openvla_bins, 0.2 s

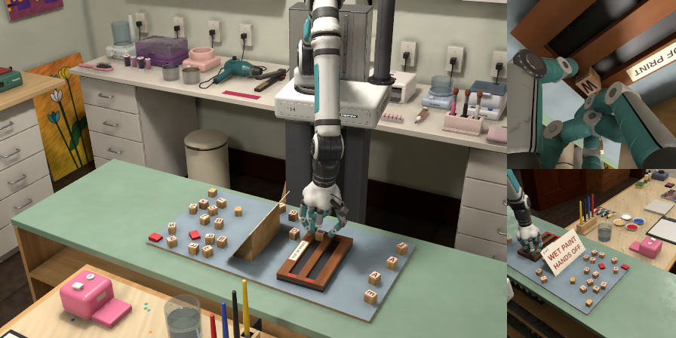R 176 162 1577, -4 86 51, -89 -26 38, 30, tips 0 -36 146, -14 4 119, 9 13 147, -10 14 147, 20 7 92. Base. Camera 927, -4 -89 -46

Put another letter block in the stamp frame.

131 124 115 128 129 128 49 128 128 128 128 128 128 128 128 128 128 127 128 128 128 128 128 128 128
